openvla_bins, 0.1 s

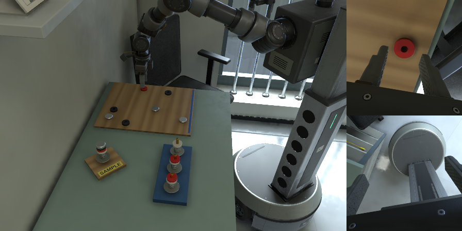R 406 -461 1424, -2 77 64, 85 -32 42, 110. L -140 -158 1419, -3 77 64, 12 -63 77, 46. Base. Camera 1616, 2 -77 -64

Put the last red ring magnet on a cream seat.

128 128 128 128 128 128 255 128 131 131 128 128 128 106 128 128 128
